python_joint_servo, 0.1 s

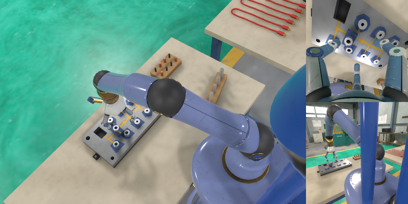R joints -39 43 -34 91 28 55 88, 551 140 961, 0 1 -100, -4 -100 -1, 89, tips 0 -53 147, 46 27 147, -46 26 147. Torso joints 586. Base. Camera -5 428 1965, 41 -36 -84, -76 -64 -10
arm.servo_j([-0.683, 0.751, -0.599, 1.586, 0.497, 0.963, 1.532])
arm.gripper.move(0.089)
arm.move_thumb(0.000, -0.053, 0.147)
arm.move_index(0.046, 0.027, 0.147)
arm.move_middle(-0.046, 0.026, 0.147)
torso.move(0.586)
base.move(0.000, 0.000, 0.000)

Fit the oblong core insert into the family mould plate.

arm.servo_j([-0.682, 0.746, -0.581, 1.579, 0.479, 0.965, 1.478])
arm.gripper.move(0.073)
arm.move_thumb(0.000, -0.042, 0.147)
arm.move_index(0.037, 0.021, 0.147)
arm.move_middle(-0.036, 0.021, 0.147)
